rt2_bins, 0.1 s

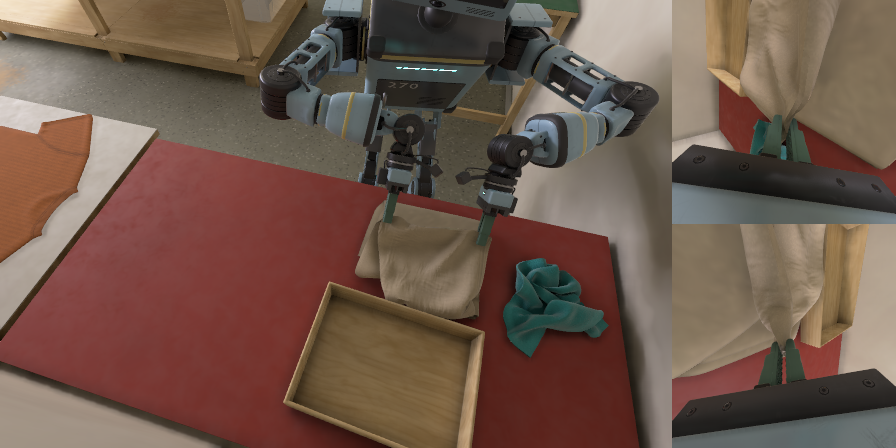R 598 -90 123, 67 -12 -73, 73 -1 68, 7. L 637 130 117, 67 -12 -73, -72 13 -68, 8. Base. Camera 1066 -171 833, -52 -5 -85, -9 100 0

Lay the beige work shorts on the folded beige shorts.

0 123 128 124 127 127 129 240 123 128 124 127 126 128 241 128 128 128
